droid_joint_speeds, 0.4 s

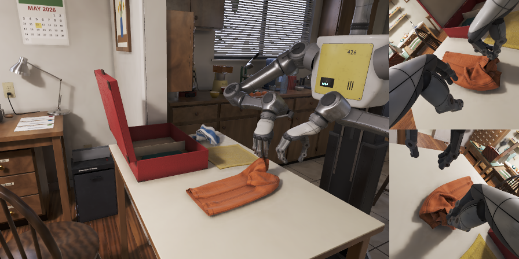R joints 37 45 -79 136 12 -78 70, 432 -66 101, -5 0 -100, 88 47 -5, 0, tips 17 44 134, 25 52 135, 6 56 136, -11 52 131. L joints 44 51 -81 142 14 -78 74, 442 83 148, -1 -1 -100, -88 47 0, 47, tips 13 -19 134, 25 -82 136, 6 -81 135, -11 -82 131. Torso joints 793. Base. Camera 1175 681 522, -45 -84 -30, -88 47 3

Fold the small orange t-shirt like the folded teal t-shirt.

[-0.19, -0.04, -0.17, -0.07, -0.39, 0.06, 0.05, 1.00, 0.000, 0.000, 0.000, 0.000, 0.000, 0.000, 0.000, 0.000, 0.000, 0.000, 0.000, 0.000, -0.11, -0.04, -0.09, 0.06, -0.19, -0.09, 0.02, 0.56, 0.000, 0.000, 0.000, 0.000, 0.000, 0.000, 0.000, 0.000, 0.000, 0.000, 0.000, 0.000, 0.001, 0.000, 0.000, 0.000]
